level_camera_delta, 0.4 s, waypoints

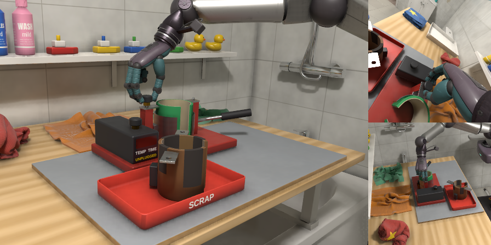R -85 165 830, 1 100 1, -86 2 -52, 22, tips 15 28 124, 24 66 125, 6 65 125, -10 40 63, -21 39 57. Camera 324, 1 26 96, 100 -4 0

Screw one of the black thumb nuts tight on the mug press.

R501501498500599501485t502517496i499492498m500491497r500500496l500500497
